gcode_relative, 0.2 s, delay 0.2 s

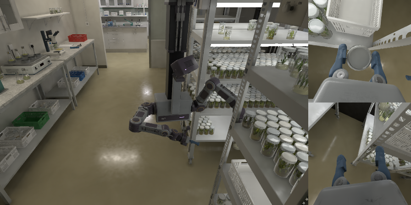R 359 92 110, 8 88 -46, 83 20 52, 72. L 446 365 203, 62 -12 -78, -19 -98 -1, 59. Base. Camera 1268 -315 1006, -86 11 -51, 13 99 0

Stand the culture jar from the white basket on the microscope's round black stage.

T1 G91 G1 X2.7 Y-2.7 Z-3.4 A4.4 B4.5 C-4.2 S72.0
T2 G91 G1 X-8.9 Y-39.5 Z-18.0 A0.4 B0.8 C-4.2 S50.0
